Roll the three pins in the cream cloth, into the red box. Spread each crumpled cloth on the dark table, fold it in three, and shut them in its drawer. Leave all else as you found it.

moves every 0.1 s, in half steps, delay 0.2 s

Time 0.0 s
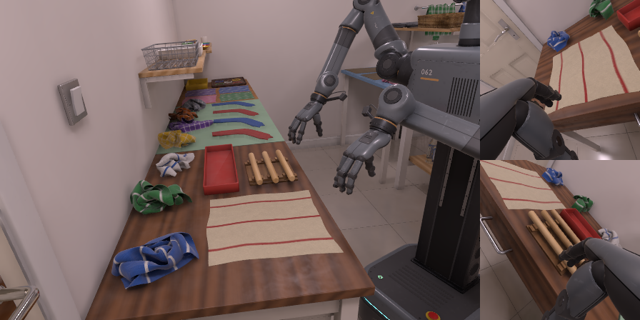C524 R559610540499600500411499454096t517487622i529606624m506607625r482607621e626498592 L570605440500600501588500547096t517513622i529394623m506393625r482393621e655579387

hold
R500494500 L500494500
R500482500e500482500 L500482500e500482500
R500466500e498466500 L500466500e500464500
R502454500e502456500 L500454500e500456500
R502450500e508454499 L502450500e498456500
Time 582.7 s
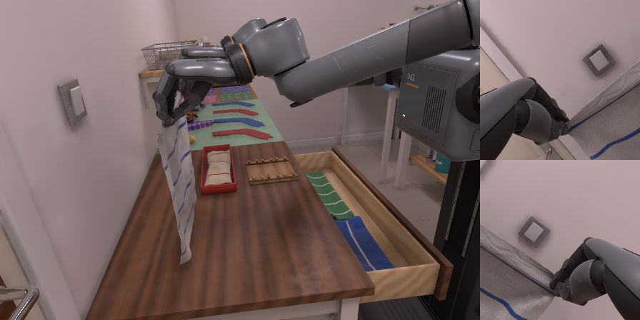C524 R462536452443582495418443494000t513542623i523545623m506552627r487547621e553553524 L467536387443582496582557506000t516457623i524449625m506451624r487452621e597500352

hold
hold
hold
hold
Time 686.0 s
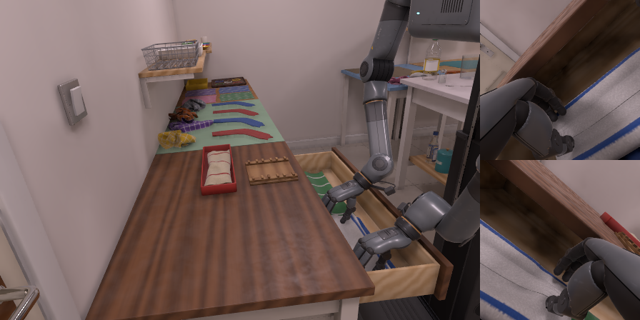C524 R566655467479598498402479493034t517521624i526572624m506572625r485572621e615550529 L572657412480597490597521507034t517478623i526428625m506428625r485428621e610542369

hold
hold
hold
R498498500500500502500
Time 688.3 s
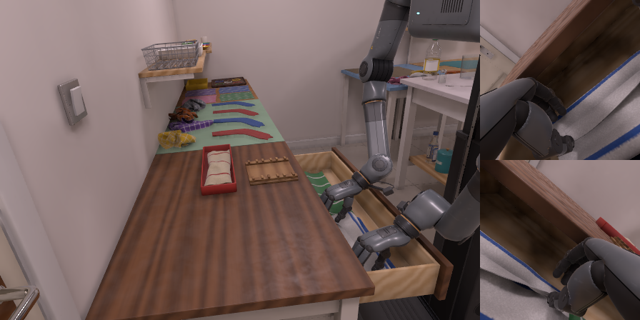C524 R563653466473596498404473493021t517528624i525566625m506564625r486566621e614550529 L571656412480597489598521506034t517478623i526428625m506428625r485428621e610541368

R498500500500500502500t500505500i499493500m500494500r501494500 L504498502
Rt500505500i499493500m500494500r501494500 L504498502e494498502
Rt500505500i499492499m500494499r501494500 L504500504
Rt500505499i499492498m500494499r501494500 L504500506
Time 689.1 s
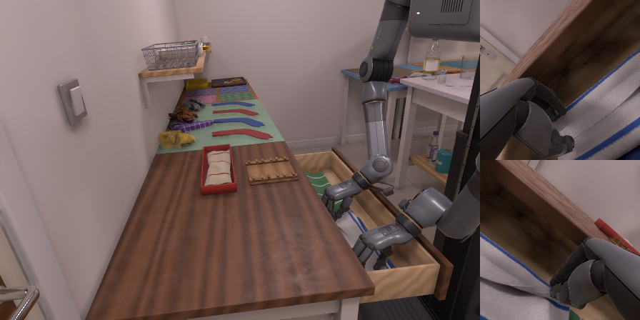C524 R563653466472596498404472493000t517538624i524550625m506550625r487552622e614550528 L573655413480597489598521506034t517478623i526428625m506428625r485428621e610541368

Rt501508498m500498499r500499500
Rt502517494i499491497m500495497
Rt503524489i499485494m500493495
Rt503525488i499484493m500492495
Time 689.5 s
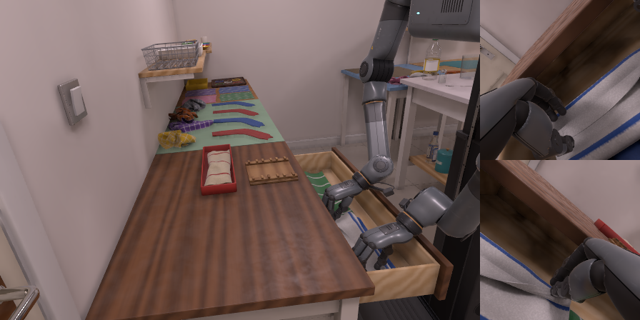C524 R563653466471596498404471493000t516540625i524551625m506548625r487548621e614550528 L573655414480597489598521506034t517478623i526428625m506428625r485428621e610542369

Ri499484493
hold
Rt504523490
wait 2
L500504500
hold
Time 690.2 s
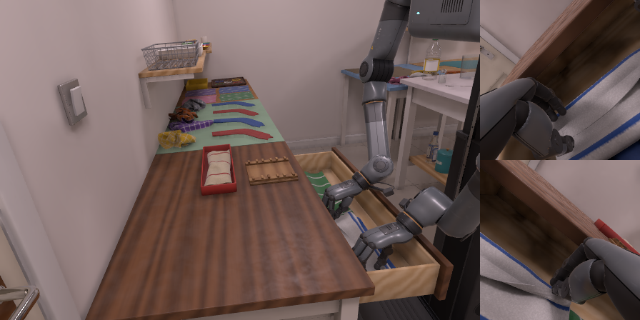C524 R563653466471596498404471493000t516543623i524551625m506548625r487547621e614550528 L573655414480597489598521506034t517478623i526428625m506428625r485428621e610542369

L500504500
L500504500
L500506502
hold
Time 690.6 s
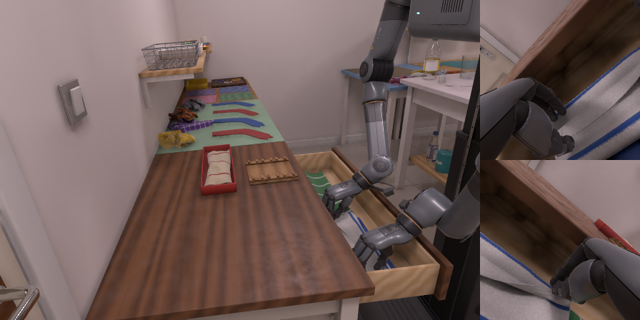C524 R563653466471596498404471493000t516543623i524551625m506548625r487547621e614550528 L573656414480597489598521506034t517478623i526428625m506428625r485428621e610542369

L500504500
hold
hold
hold
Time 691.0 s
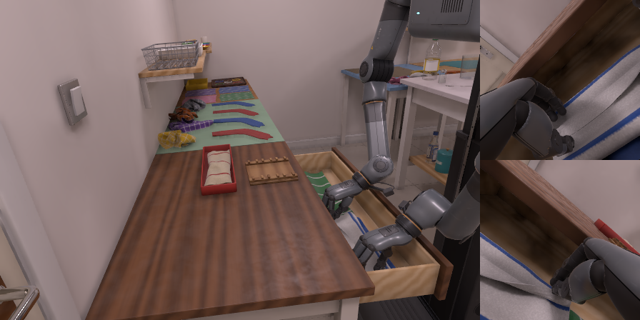C524 R563653466471596498404471493000t516543623i524551625m506548625r487547621e614550528 L573657414480597489598521506034t517478623i526428625m506428625r485428621e610542370

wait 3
L500502500
hold
L500502500
L498502500
hold
L500502500
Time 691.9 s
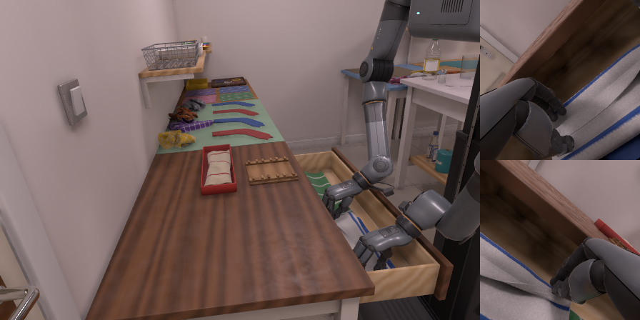C524 R563653466471596498404471493000t516543623i524551625m506548625r487547621e614550528 L573658414480597489598521506034t517478623i526428625m506428625r485428621e610543370

L500502500
L500502500
hold
hold
hold
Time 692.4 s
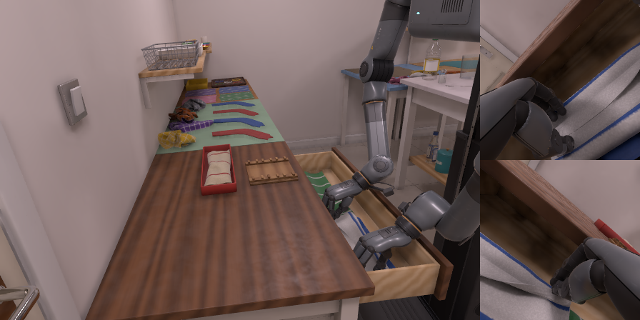C524 R563653466471596498404471493000t516543623i524551625m506548625r487547621e614550528 L573658414480597489598521506034t517478623i526428625m506428625r485428621e611543371

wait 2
L502484500t499501500
L504468500502498500500
L506456500
L508452500502500498500e490474463
L508448498502500496500t501500500e486470459
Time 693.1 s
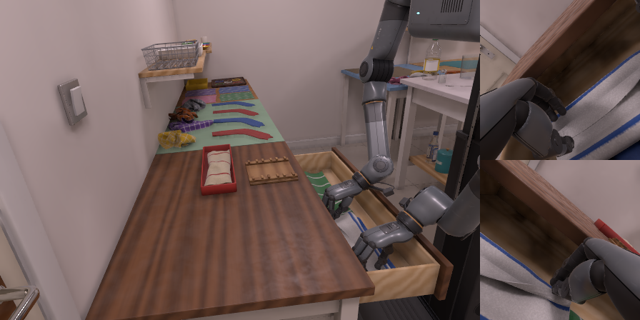C524 R563653466471596498404471493000t516543623i524551625m506548625r487547621e614550528 L574655414480597490598521507034t516479623i526428625m506428625r485428621e610541368

L510444498502500494500e490468458
L510440498504500494500e494464456
R500500500 L508438494504500494500e494460458
L506442492504500494500
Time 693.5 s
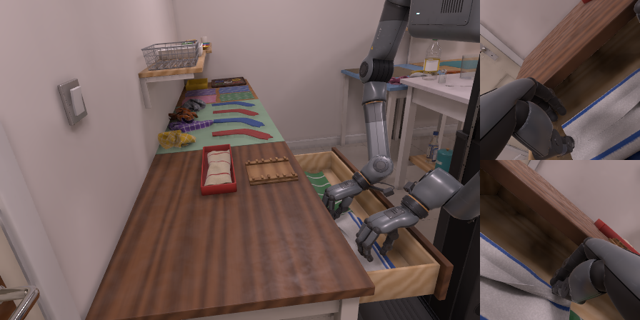C524 R563653466471596498404471493000t516543623i524551625m506548625r487547621e614550528 L576644414483598491598518507035t517479623i526428625m506428625r485428621e608535359

L504444490504502494500
L501446484504502494500
L499450476
L502454466502500496500e502452462
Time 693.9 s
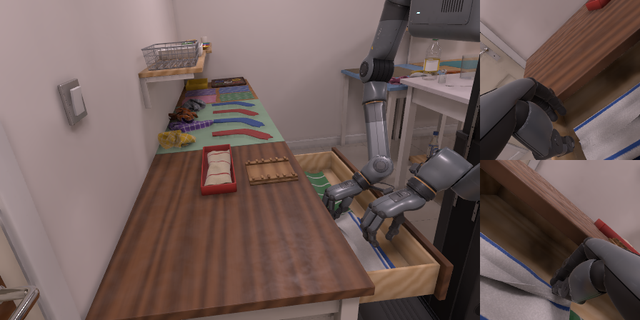C524 R563653466471596498404471493000t516543623i524551625m506548625r487547621e614550528 L577631412487599495599514507035t517479623i526428625m506428625r485428621e607526350

L502454460502500496500e502446462
L504458454504500498500e510442462
L504462450504500498500
L504466450
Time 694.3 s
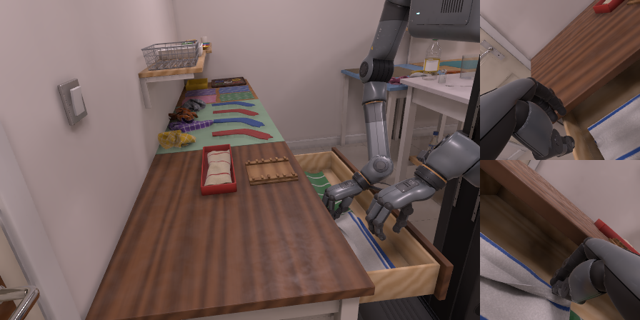C524 R563653466471596498404471493000t516543623i524551625m506548625r487547621e614550528 L578619404490599497599510507035t517479623i526428625m506428625r485428621e608516342

L502470450502500498500
L502476452
L502480460502500500500
L501488476
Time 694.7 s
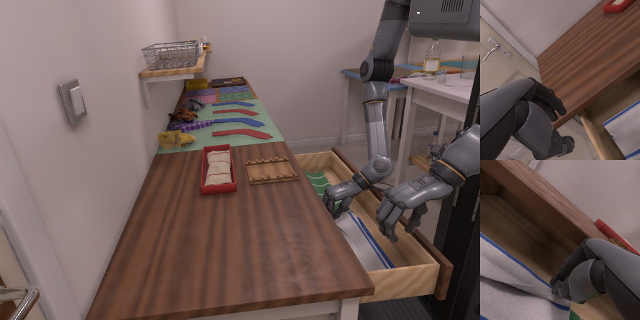C524 R563653466471596498404471493000t516543623i524551625m506548625r487547621e614550528 L579612393492600499599509507035t517479623i526428625m506428625r485428621e612503334

hold
hold
hold
hold
R500500500502500500500
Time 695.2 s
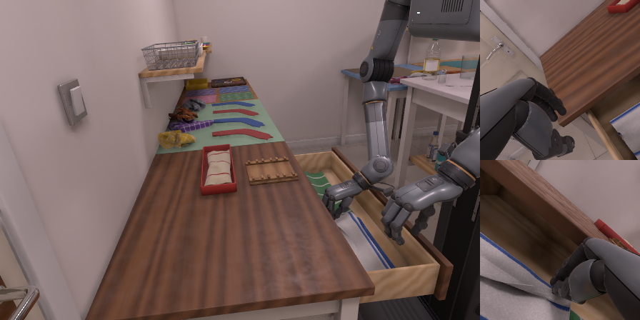C524 R563653466471596498404471493000t516543623i524551625m506548625r487547621e614550528 L579610389491600500599509507035t517479623i526428625m506428625r485428621e615498332

R502500498t503514494i499492497m500499498r500505501
R504500498502500500500t501498499i500505500m500511502r499513501
R504500498t501486500i501512500m500515500r499515500
R502500498502500498500t500485500i501512500m500511500r499510499
R502500498504500498500t500488501i501510500m500509500r499507500
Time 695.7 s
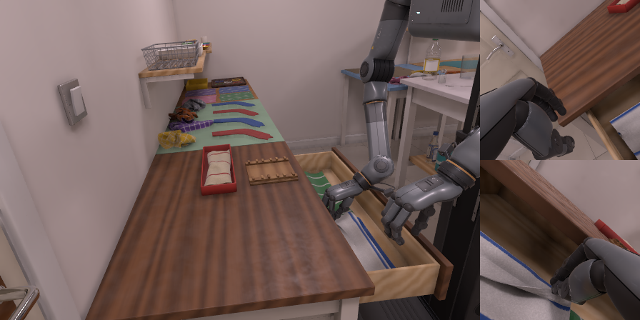C524 R563653466471596499405471493000t517543623i524553625m506551625r487553621e615550527 L579610389491600500599509507035t517479623i526428625m506428625r485428621e615498332

R502500498m500505500
R502500498502502500500
R502500500r500501500
hold
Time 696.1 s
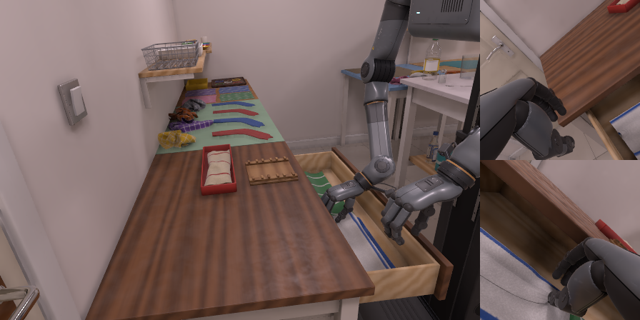C524 R564653466472596501404472492020t517528624i525565625m506565625r486565621e615550527 L579610389491600500599509507035t517479623i526428625m506428625r485428621e615498332

hold
hold
R500502496502500500500
R502504492504500498500
R503504488504500498500
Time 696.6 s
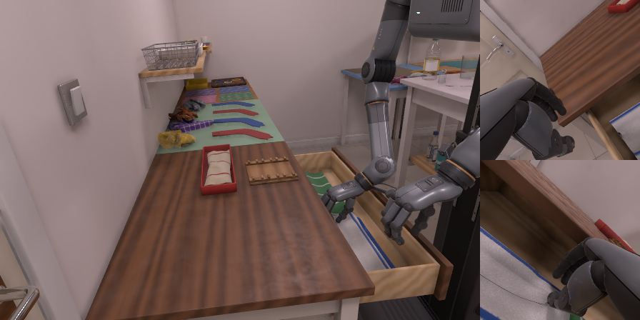C524 R564653466472596502404472493022t517528624i525565625m506566625r486566621e616550526 L579610389491600500599509507035t517479623i526428625m506428625r485428621e615498332

R503506488504502498500
R502506490
R503504488502500498500
R502504490504500498500
